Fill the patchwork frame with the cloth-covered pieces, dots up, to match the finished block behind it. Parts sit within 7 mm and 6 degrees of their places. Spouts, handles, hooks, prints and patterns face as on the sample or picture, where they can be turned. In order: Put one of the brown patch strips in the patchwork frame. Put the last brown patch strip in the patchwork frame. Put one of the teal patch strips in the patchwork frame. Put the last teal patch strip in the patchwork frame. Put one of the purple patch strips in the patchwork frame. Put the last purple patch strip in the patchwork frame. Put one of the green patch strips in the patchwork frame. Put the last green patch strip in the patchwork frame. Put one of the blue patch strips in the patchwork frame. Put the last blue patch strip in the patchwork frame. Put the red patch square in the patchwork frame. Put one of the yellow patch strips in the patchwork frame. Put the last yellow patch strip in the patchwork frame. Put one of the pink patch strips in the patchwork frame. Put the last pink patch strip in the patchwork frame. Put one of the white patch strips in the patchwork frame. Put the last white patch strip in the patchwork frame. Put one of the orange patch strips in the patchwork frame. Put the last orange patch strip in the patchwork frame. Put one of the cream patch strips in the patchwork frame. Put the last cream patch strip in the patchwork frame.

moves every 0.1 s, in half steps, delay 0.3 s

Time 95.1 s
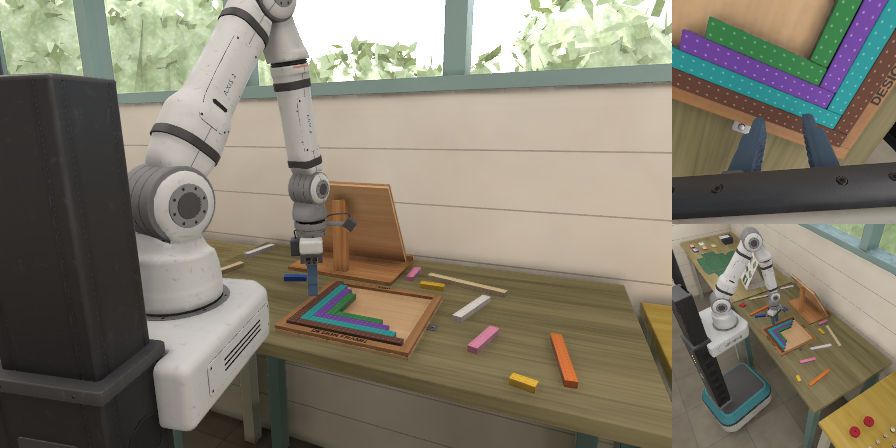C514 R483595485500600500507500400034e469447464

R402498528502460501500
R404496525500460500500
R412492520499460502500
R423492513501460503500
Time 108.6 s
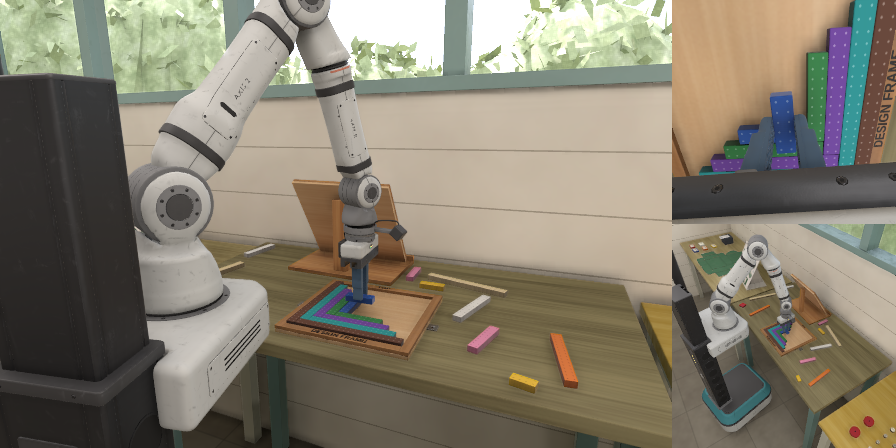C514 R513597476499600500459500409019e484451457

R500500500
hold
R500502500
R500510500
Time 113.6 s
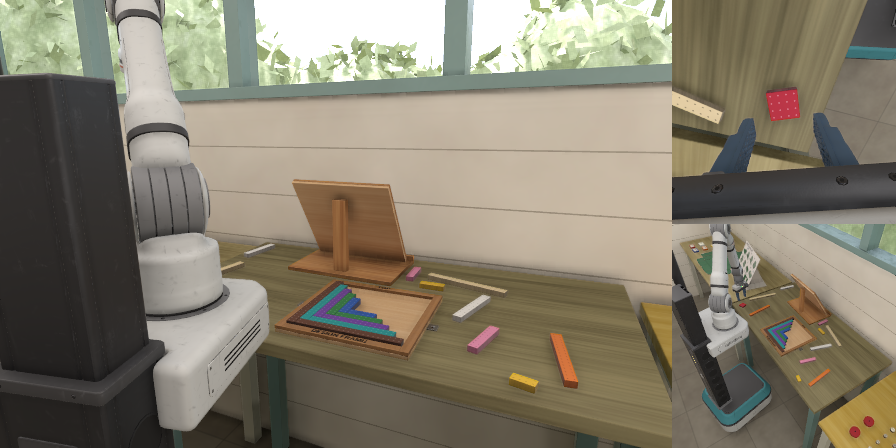C514 R395590503501600500490500400055e411446469

hold
R500518500
R502538501500498500500
R501560503500496500500
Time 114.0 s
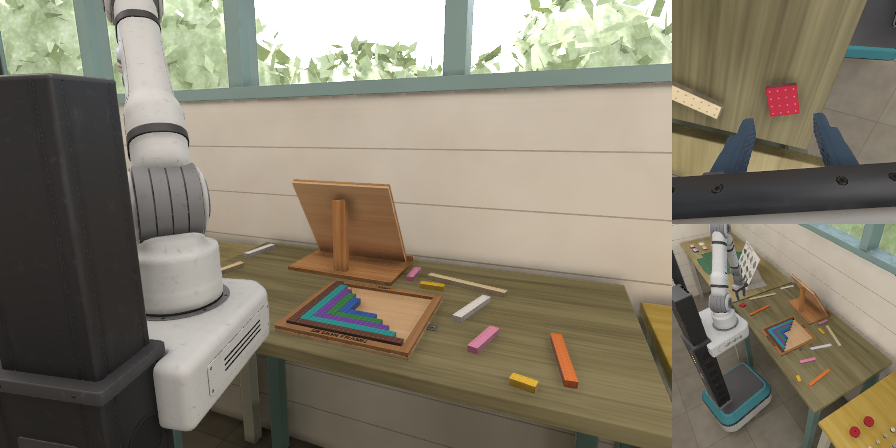C514 R394590503500600500491500400055e410446469

R499568502500494500500
R500560500
R500542500
R500522500
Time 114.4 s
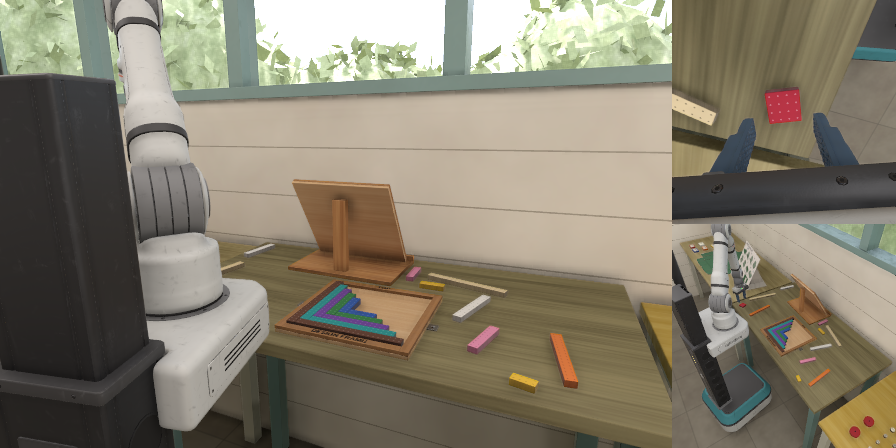C514 R394597503500600500493500400055e408450475

R500512500
hold
hold
R500500500500500500460
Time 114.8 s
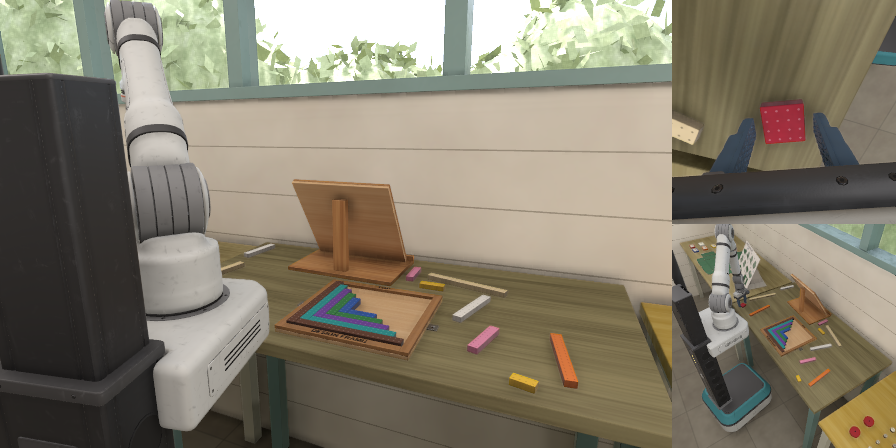C514 R394606503501600499494499400055e404457482

R500500500500500500460
R500500500500500500460
R500500500500500500460
R500500500500500500460
R500500500500500500490
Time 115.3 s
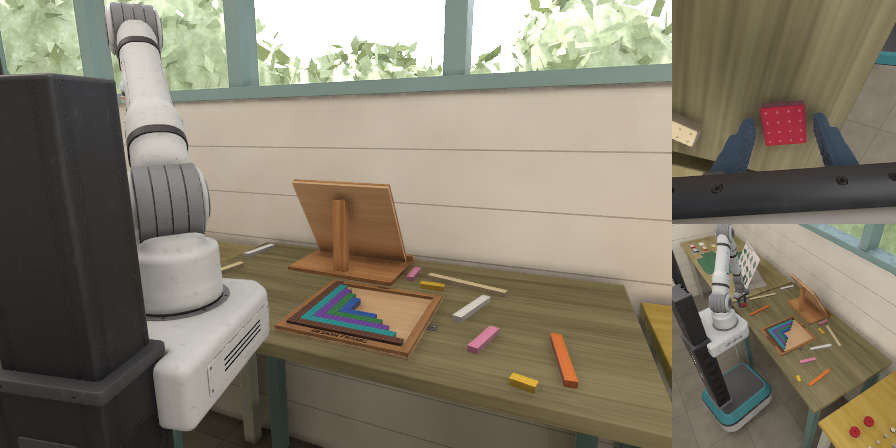C514 R394607503500600500494500400054e404458483

R500500500500500500490
R500500500500500500490
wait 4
R501488498
R501476498
R510466499
R524462499500504500500
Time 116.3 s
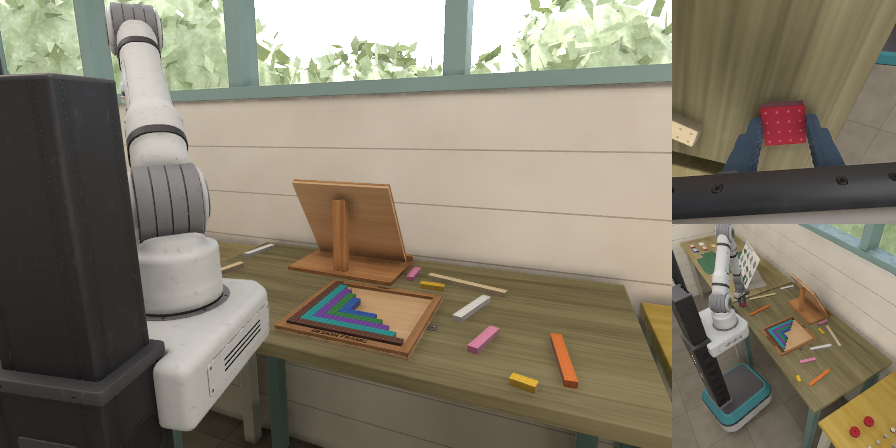C514 R394607503500600500494500400040e404458483

R548464499500506500500
R570468497500508500500
R590476495500510500500
R603484494500510500500
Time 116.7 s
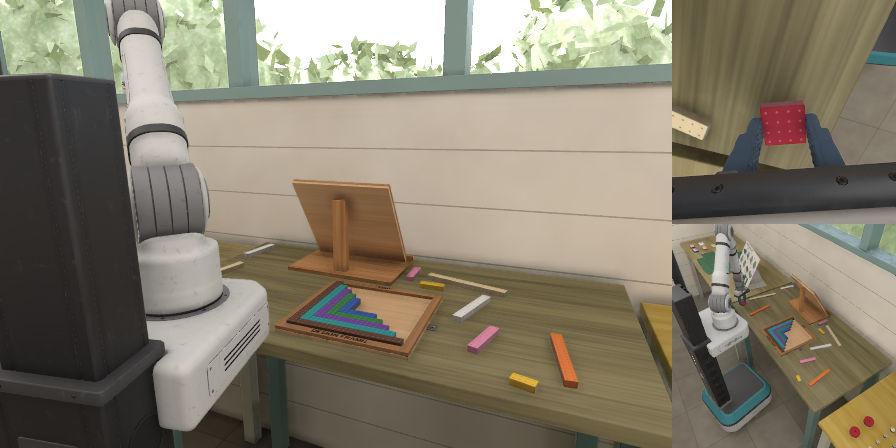C514 R395602503500600500494500400040e408453478

R609492493500508500500
R610496491498508499500
R611500489499510497500
R610500487501510498500
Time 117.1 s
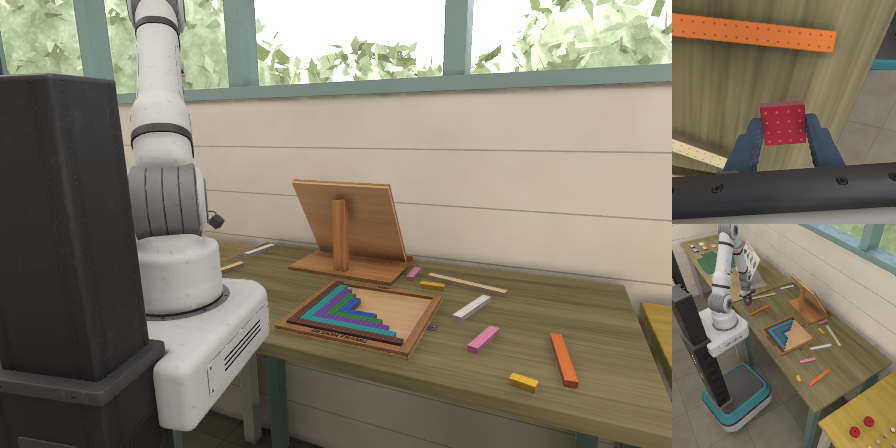C514 R413596502500600500487500401040e420448476

R610500487501508498500
R610500487501508498500
R609500484498510499500
R609500481498510499500
